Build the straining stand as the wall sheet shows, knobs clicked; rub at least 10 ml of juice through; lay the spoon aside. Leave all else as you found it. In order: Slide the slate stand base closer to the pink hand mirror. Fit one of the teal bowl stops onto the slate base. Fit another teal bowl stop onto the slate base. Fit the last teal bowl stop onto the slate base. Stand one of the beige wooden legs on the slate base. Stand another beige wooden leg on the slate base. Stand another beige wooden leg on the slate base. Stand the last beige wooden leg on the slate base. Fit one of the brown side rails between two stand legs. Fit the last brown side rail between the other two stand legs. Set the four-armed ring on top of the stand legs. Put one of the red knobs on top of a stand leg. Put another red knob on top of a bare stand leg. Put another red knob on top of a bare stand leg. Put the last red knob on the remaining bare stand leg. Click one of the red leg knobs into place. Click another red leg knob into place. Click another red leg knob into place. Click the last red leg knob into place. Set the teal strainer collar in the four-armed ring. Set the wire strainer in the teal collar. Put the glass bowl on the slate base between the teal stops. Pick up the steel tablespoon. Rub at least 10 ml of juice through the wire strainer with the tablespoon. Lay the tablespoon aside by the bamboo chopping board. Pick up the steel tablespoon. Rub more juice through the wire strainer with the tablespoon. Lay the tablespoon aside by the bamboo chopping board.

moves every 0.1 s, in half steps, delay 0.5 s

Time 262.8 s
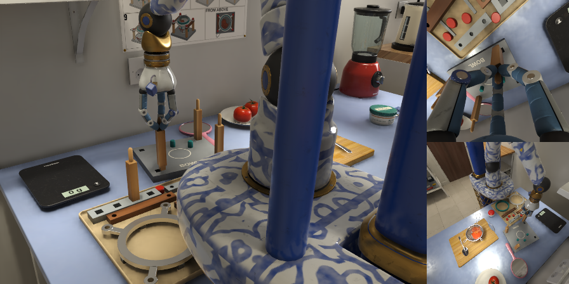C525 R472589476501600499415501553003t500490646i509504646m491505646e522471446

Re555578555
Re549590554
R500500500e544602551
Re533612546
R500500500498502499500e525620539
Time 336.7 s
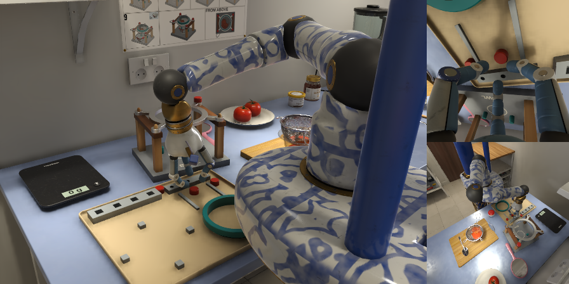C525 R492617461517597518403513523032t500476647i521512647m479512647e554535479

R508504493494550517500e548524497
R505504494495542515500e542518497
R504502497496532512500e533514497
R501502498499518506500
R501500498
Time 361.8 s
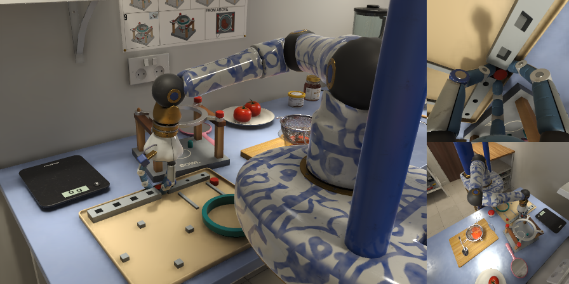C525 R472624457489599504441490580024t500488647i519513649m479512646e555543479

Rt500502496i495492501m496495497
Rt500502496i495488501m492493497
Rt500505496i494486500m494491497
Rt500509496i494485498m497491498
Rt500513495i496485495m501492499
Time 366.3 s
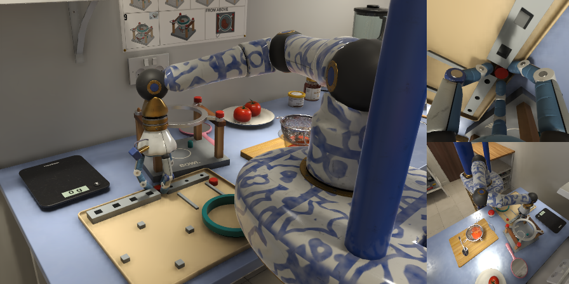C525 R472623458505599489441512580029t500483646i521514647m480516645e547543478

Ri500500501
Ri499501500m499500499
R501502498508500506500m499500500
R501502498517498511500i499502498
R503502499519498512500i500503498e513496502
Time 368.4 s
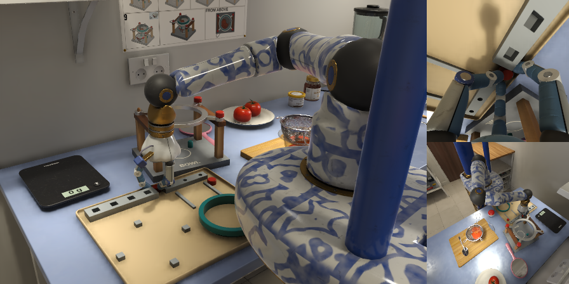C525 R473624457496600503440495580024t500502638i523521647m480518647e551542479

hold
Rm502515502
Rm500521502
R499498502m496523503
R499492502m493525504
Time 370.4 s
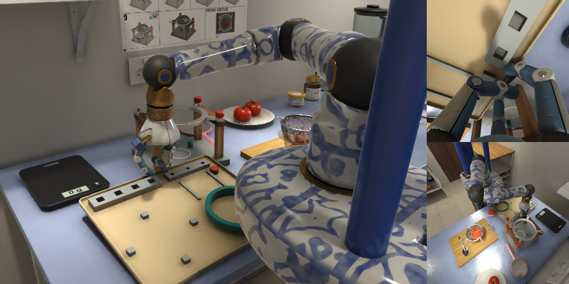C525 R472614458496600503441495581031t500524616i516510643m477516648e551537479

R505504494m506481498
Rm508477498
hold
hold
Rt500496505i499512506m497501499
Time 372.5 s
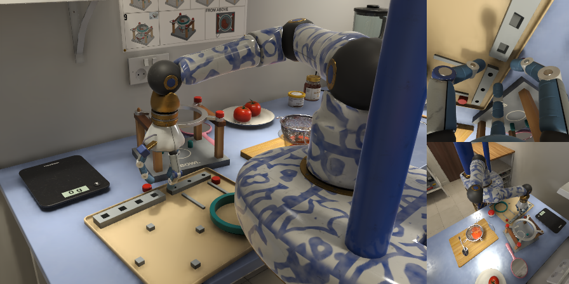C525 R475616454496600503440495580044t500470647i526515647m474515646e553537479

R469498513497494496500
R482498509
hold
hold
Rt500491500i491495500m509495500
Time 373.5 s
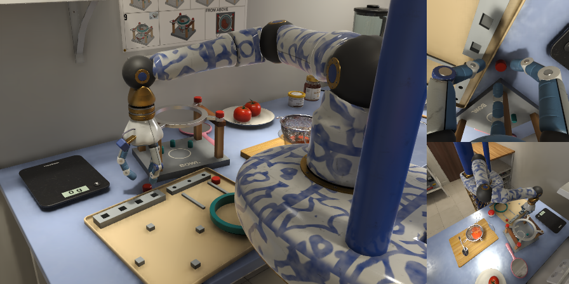C525 R464615459501600500435501576044t500470647i526515647m474515646e541538477

hold
hold
hold
R497502501501484498500
R496502503501468498500
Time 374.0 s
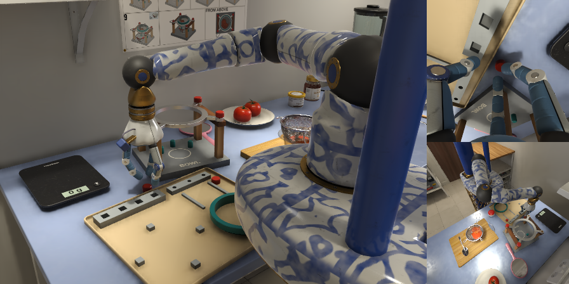C525 R464615459500600500435500576029t500461647i512507647m488507647e541538477

R494504504500454500500e498504499
R494506504500444500500
R493506505500442500500
R495504506500442500500e498504499
R495504506500442500500
R495506506500442500500
R494506504500444500500e494500499
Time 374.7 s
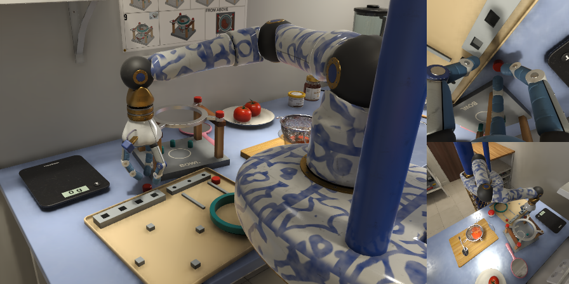C525 R463616459501600500420501560028t500461647i512507647m488507647e540538477

R494504504500448500500
R496502504500458500500
R496500503500468500500
R499500502500484500500
R500500500500496500500
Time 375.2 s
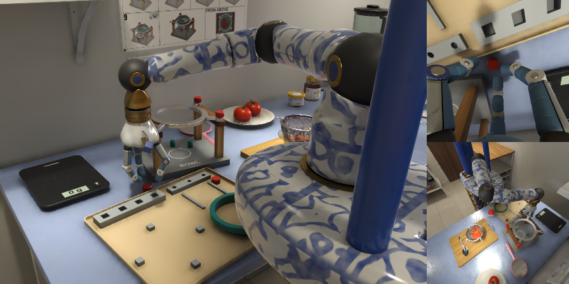C525 R461618461501600500400501508028t500461647i512507647m488507647e538538476

hold
R500500500
R500502500
R500514500
R500526500
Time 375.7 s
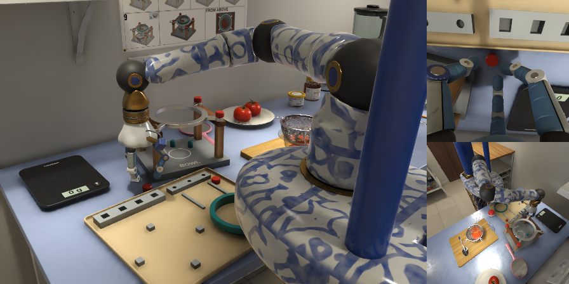C525 R460618462501600500404501473028t500461647i512507647m488507647e537537476

R500530500
R500526500
R500516500
hold
hold
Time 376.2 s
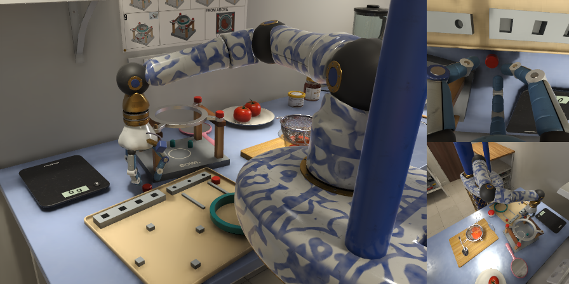C525 R460621462501600500404501473028t500461647i512507647m488507647e537538476

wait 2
Rt500510500i498499500m502499500
Rt500505503
Rt500505502
Rt500507501
Rt500510500
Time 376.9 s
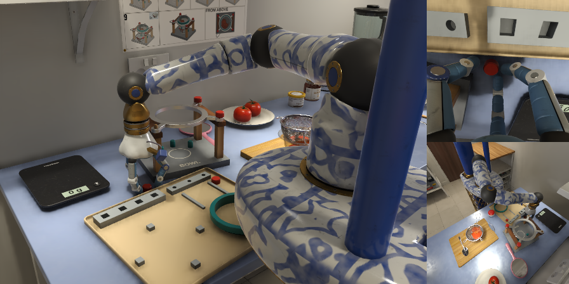C525 R460625462501600500404501473028t500461647i512507647m488507647e536540476

Rt500510499
Rt500511499
Rt500513497i499496499
Rt500514495i498494498m500498499
Rt500517493i497491497m501496499
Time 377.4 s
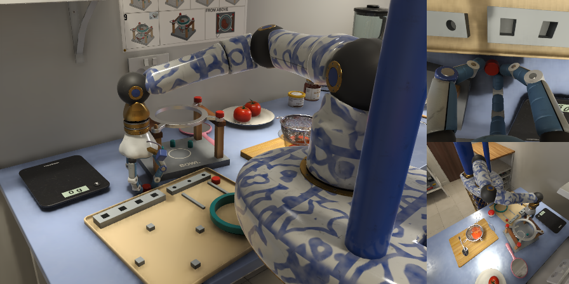C525 R460625462501600500404501473019t500470649i510506647m490506647e536540476

Rt500518492i495488495m501494498
Rt500518492m502492497
R500496500t500518491m503490496
R500478500e504492502
R500452500e510480507
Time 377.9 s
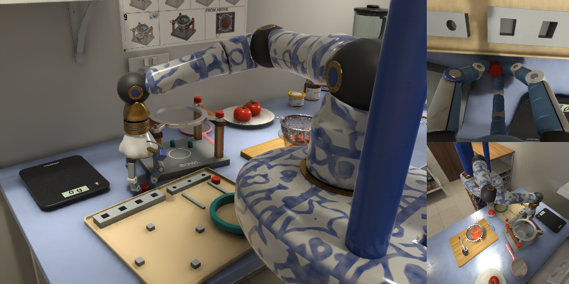C525 R460625462501600500404501473018t500478649i512509648m489508647e536540476

R502418501
R502390501500500500500e508444502
R501376503e513436500
R504378511e513438497
R519404543498498499500e529454501
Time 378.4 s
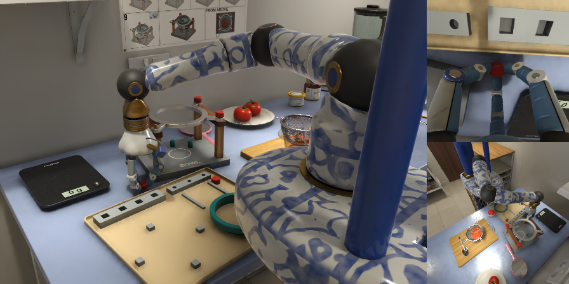C525 R460622462501600500404501473018t500481647i515510648m487505647e536539476

R533436573498496499500e540470505
R534464575e538486506
R526486560501498498500e527500505
R514496534501498498500e513500502
hold
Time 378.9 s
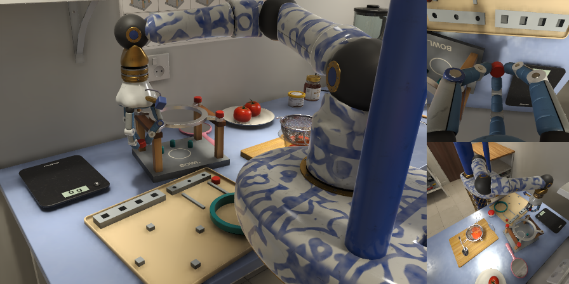C525 R461592464501600500404501473018t500481647i515510649m487505647e540525476

hold
hold
R499504502502500510500
R498508504503500517500
R501510503502500514500
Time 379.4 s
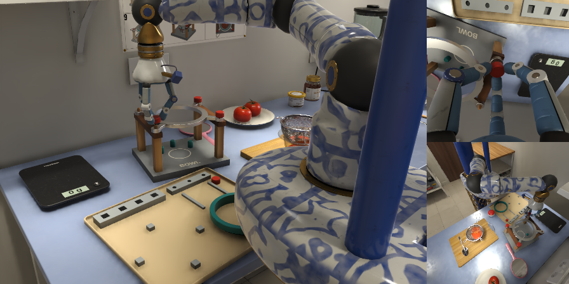C525 R468585479501600500404501471018t500481647i515510648m487505647e548521477

R500514500500500509500
R499516502
R500514500
R500508500
hold
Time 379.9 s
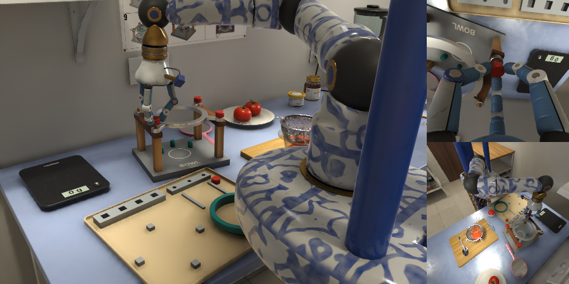C525 R467586479494600501405494470018t500481647i515510649m487505647e552522478

hold
hold
Rt500493499i499500500m496503500
Rt500495498
Rt500495498m496503499
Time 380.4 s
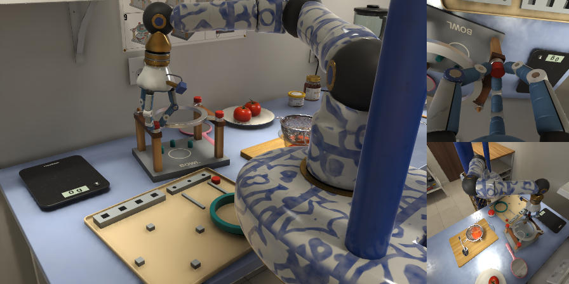C525 R467589480491600501405492471017t500482647i515509649m487505647e554524478

Rt500493499i500499500m496502500
Rt500489501m498501500
Rt500487502i500498499m499500501
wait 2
Ri499499499
Ri498500500
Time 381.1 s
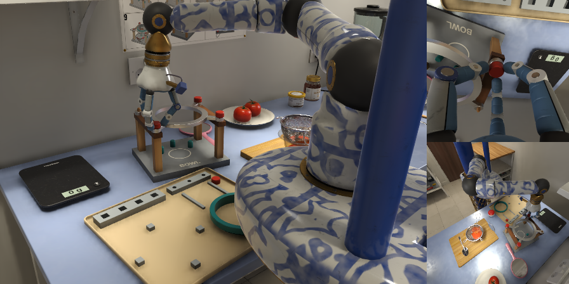C525 R467590480491600501405492471026t500474645i515510649m483508646e554524478

Ri498501500
Ri498501501
hold
hold
R500488500i500499500
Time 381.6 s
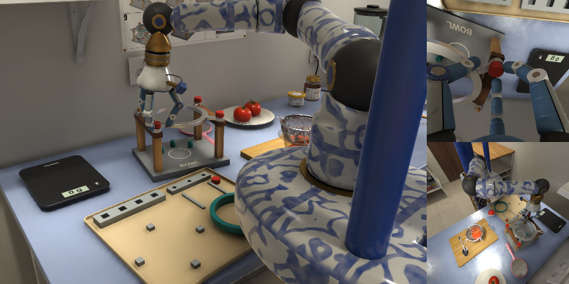C525 R467590480491600501405492471035t500462646i516508648m481508647e554524478

R500470500i501498499e503492499
R500468500i502497499
Ri502499499
Rt500499500i502501499m500501500
Ri502503499
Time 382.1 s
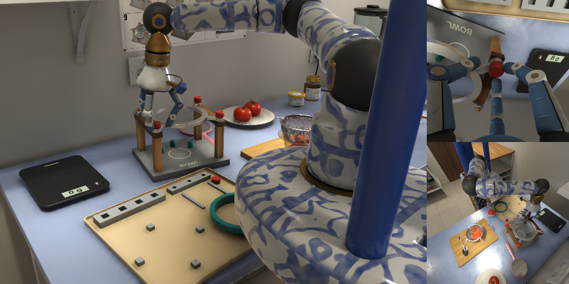C525 R467589480491600501405492471034t500462646i514510649m482508647e554524478

Rt500501500i504504499m498504499
R506490496500504500500t500506500i504503499
R518478491500512500500t500512500
R537486485499530497500t500512500
R554508478498552495500t500501499i498499499m502499499e538488499
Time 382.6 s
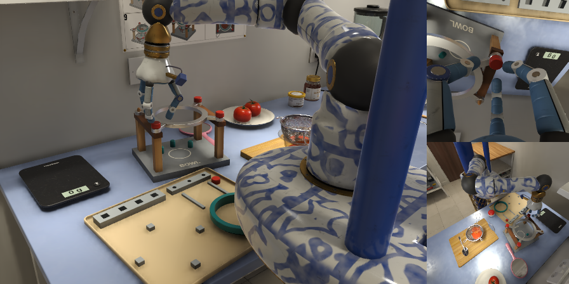C525 R467585480491600501405492471035t500461647i516508648m482508647e554522478

R563524473496562494500t500504498i491495496m509494496e545498500
R566530471496564494500t500501500i499500500m500499500e550496498
R566534471496566494500t500508499i494497498m505497498e547494497
R565536473494566495500t500512496i489494494m510494494e545500496
R558542478493566496500t500500501i505503502m496503502e540504496
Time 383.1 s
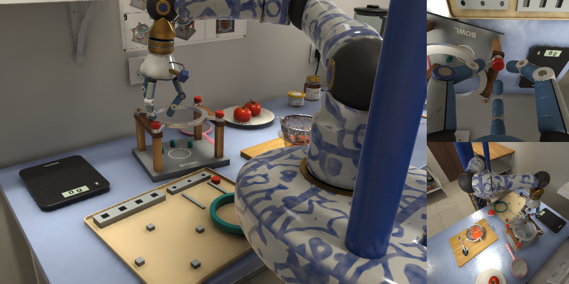C525 R471582478492600502402492482034t500472647i520512646m480512646e558519478

R550550481496564496500t500496503m492505504e532512498
R540566482497546496500t500495503e526528502
R534586486496520498500e521542504
R522588491e509544505
R509572496500500500500e496538504
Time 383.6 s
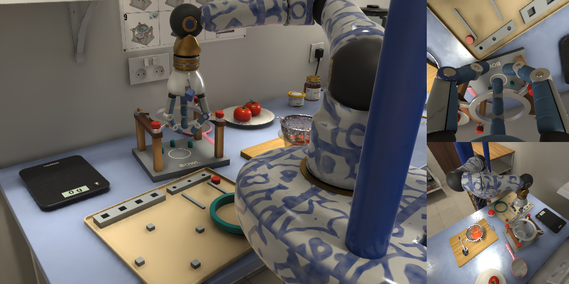C525 R489590470498600502409497542016t500480644i512507643m487507643e571518477

R501542498e498524504
R501516498
hold
hold
hold
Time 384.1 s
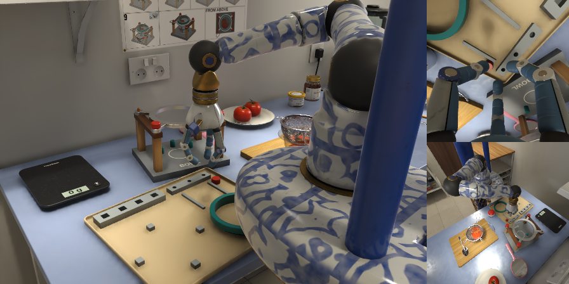C525 R500610465501600500429501570031t500476647i520512647m480512647e577526477

hold
R501514503
R501528503
R500530500
R501524498
R506514496
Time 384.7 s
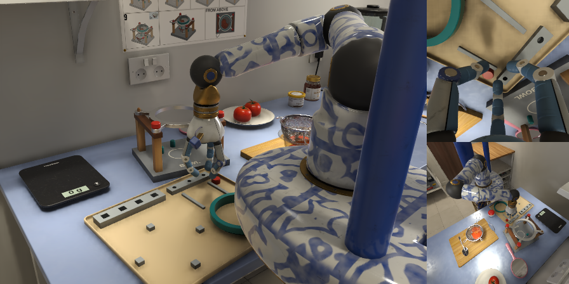C525 R500616465501600500428500570031t500476647i521512647m480512647e576529478

R512504495
R513500493e513506497
R513498493
R507486499
R504474506500498500500
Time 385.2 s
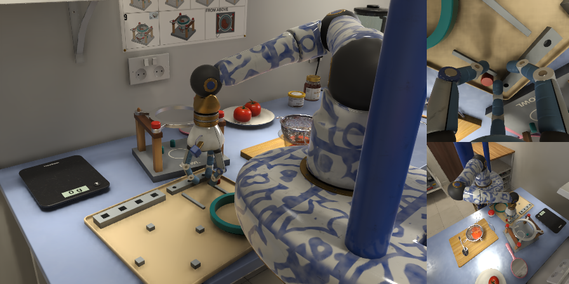C525 R500622465501600500428501570031t500476647i521512647m480512647e576532478

R508476520495484502500
R515484532490470506500
R516490535492468507500
R513494531493474505500e530508493
R508498520496486504500
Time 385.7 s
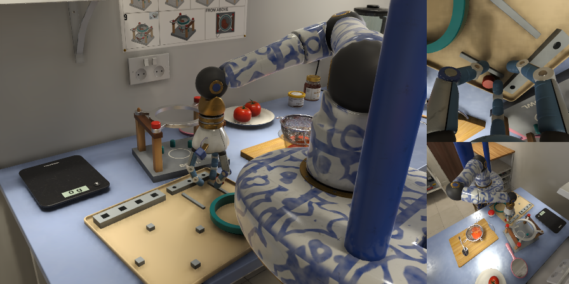C525 R503621464500600500428500570031t500476647i521512647m480512647e578532477

hold
R500500500500500500500
hold
Rt500491500i496497501m504497501
hold
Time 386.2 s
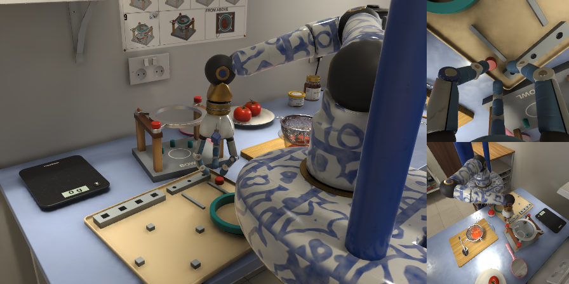C525 R506617471497600493415501552031t500476647i521512647m480512647e586530475

Rt500491500i495497501m505497501
Rt500491500i494496499m506497499
Ri495497499
hold
hold
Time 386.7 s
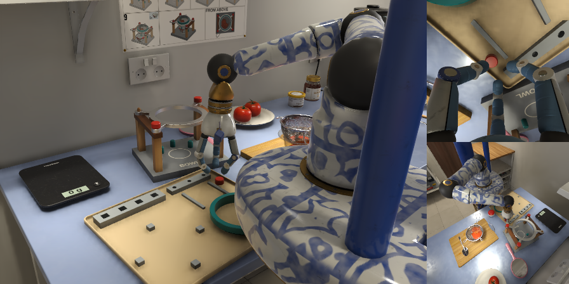C525 R507617472496600492414500551032t500474647i520512647m480512647e587531475

hold
hold
hold
R501514498
R501528498
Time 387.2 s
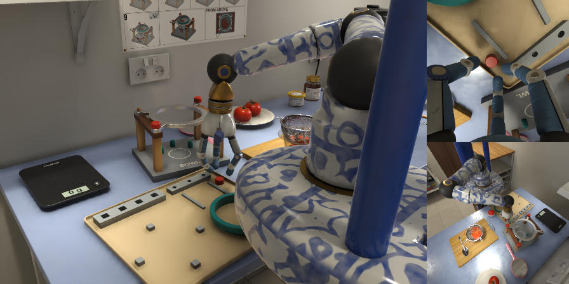C525 R507617472496600492414500551029t500461647i512507647m487507647e587531475

R501530498
R500526500
R500516500
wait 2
Rt500510500m502499500
Rt500505502i498499500
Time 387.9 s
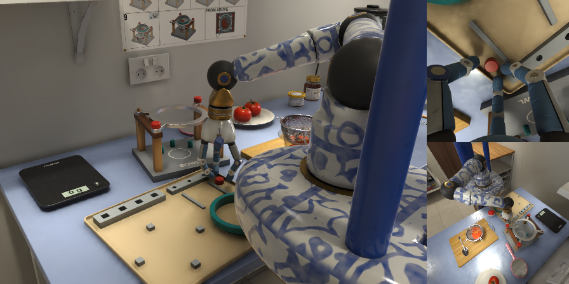C525 R507622471496600492414501551029t500460647i512507647m487507647e586533475

Rt500506502i497499500m502499500
Rt500507501
Rt500509500i499500500
Rt500510500i501500500
Rt500510499
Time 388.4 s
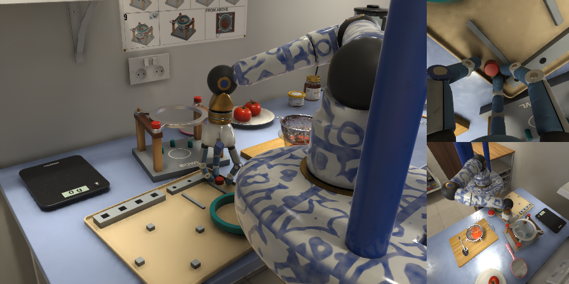C525 R507624471496600492414500551024t500466647i511506647m488507647e586534476

Rt500512498i502498499
Rt500515495i501497498m500498499
Rt500518493i500495498m500495499
Rt500518492i498493498m501493498
Rt500518491i497490497m502490497
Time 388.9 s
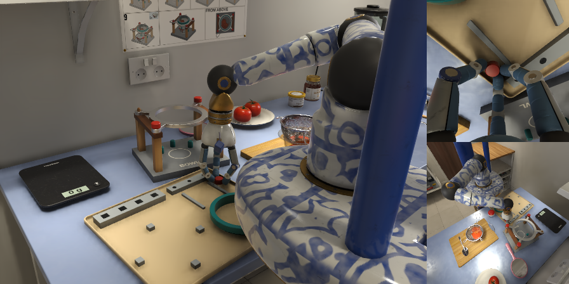C525 R507624471496600492414501551018t500473650i510507647m490507647e586534476

R500498500m504489496
R498480499500496500500e503492499
R498456499500492500500e508484497
R500428500501484503500e514464494
R501406503502474505500e519448489
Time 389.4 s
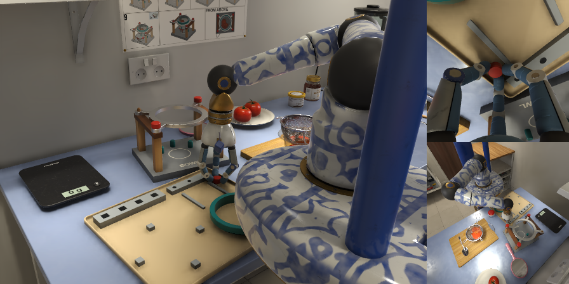C525 R507624472496600492414501551017t500479648i512509647m489509647e586534476

R498396504503468508500e518448487
R492394507503464508500e515454488
R472402524503460508500e495468497
R451418540500456509500e469486509
R430446554499454511500e446502518
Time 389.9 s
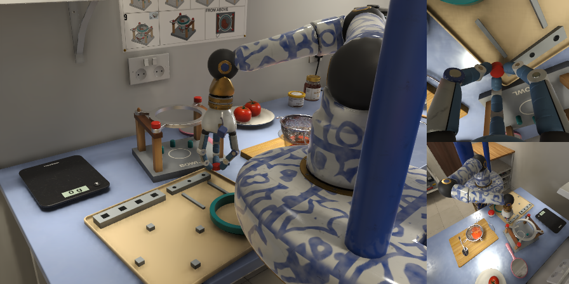C525 R507612472495600493409499542018t500481647i515509648m486505647e588530475

R418472564501454512500e430520523
R412486568501456512500e419526522
R410494567501458512500e410524518
R409500564504462511500e404522512
R407504560504466511500e401524506
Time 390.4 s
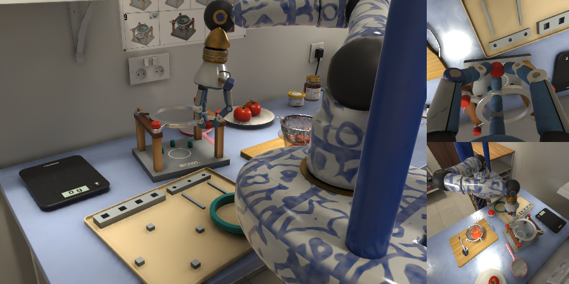C525 R499586478489599491401490506018t500481647i515509648m486505647e588519473

R409506555504470511500e400520499
R417508550506474510500e403514492
R433506540505482507500e417508487
R448506532503490504500e429510485
R455506527504496502500
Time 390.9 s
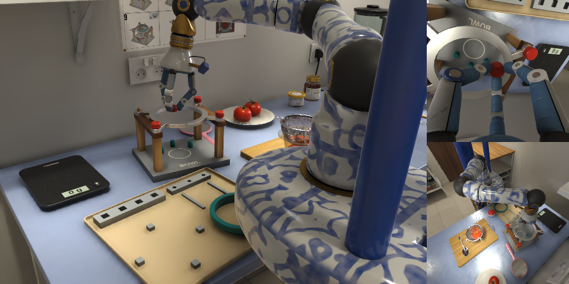C525 R475583496484598486408480468018t500481647i515509648m486505648e564525479

R460508522
R477504515
hold
hold
R500500500
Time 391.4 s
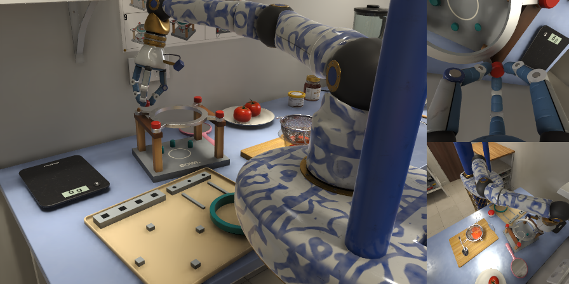C525 R456584507481597483416475451018t500481647i515509648m486505647e539529476

R497502501
R499510502504500497500
R499518502505500494500
R497518501
R498516499502500496500
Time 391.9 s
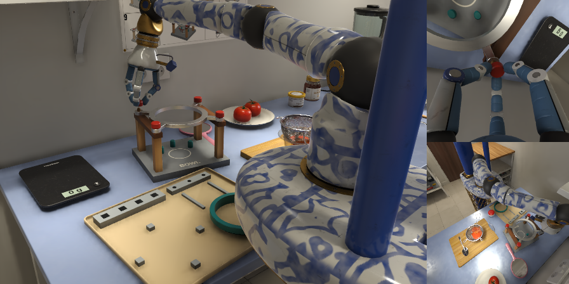C525 R452585510481597485416476451018t500481647i515509648m486505648e531529474

R500510500502500496500
hold
hold
Rt500502500i497494498m502500499
Rt500499500i499500500m500499500
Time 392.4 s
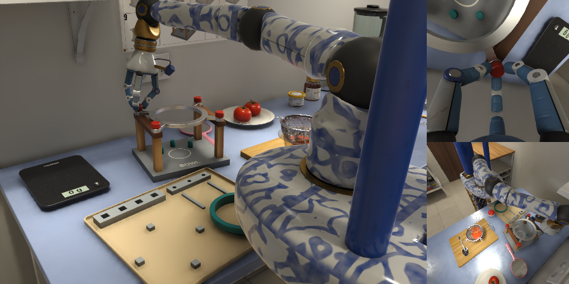C525 R452589510484598487416480450018t500481647i516509648m486505647e529530473

Ri501500500m499500500
Rt500499500i502501500m498500500
Rt500498500m498501500
Rt500497500i503501500m497501500
Rt500495499i504502499m494504499
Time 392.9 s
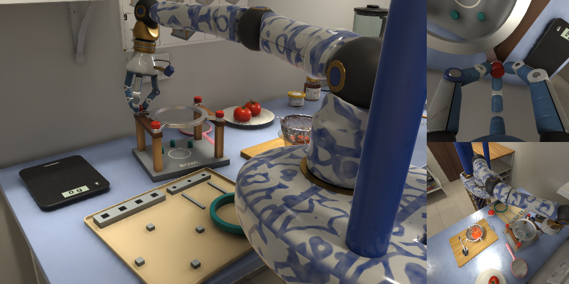C525 R452589510485598488416481450019t500481647i516510648m486506648e528530473

Rt500497500i503501499m495504499
Rt500499500i501500499m497503499
Rt500502500m499502500
R501488498498500504500m500501500
R504468497495500506500i500500499
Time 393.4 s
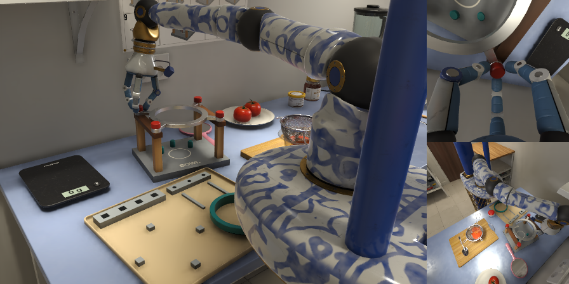C525 R451590510485598488416481450025t500477647i519511648m483507648e528530473

R505466498495500506500
R503484499
R500498500499500502500
R500500500
hold
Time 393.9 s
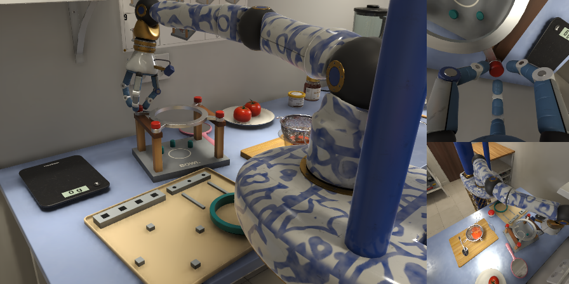C525 R452588510484598487416479450030t500477646i520512647m480511647e529530473

Rt500504500i496498500m505498500
hold
Rt500504500i496498500m505497500
Rt500504500i496498500m505497500
Rt500504500i496498500m505497500
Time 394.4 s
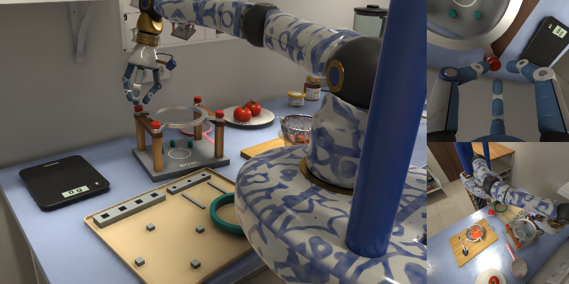C525 R452584510481597485416476451030t500477646i520512646m480511647e531528474

Rt500504500i496497500m505497499
Rt500504500i496497500m505497499
Rt500504500i496497500m505497500
Rt500504500i496498500
Rt500504500i496498500m504498500
